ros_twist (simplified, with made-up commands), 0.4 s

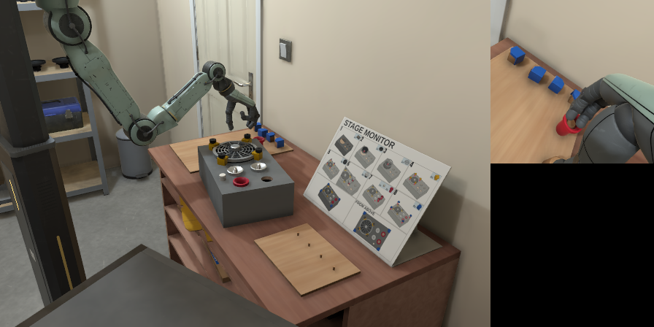R 656 -96 134, -5 2 -100, 95 -31 -6, 60, tips 19 17 149, 31 96 150, 8 96 150, -13 48 80. Base. Camera -373 -1303 747, 59 68 -45, 75 -66 -2

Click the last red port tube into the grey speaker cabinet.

twist: {linear: {x: 0.135, y: -0.094, z: -0.064}, angular: {x: -0.04, y: -0.08, z: -0.35}}
gripper: {position: 0.062}
thumb: {thumb_x: 0.000, thumb_y: 0.000, thumb_z: 0.000}
index: {index_x: 0.000, index_y: 0.000, index_z: 0.000}
middle: {middle_x: 0.000, middle_y: 0.000, middle_z: 0.000}
ring: {ring_x: 0.000, ring_y: 0.000, ring_z: 0.000}
cmd_vel: {linear: {x: 0.000, y: 0.000}, angular: {z: 0.000}}
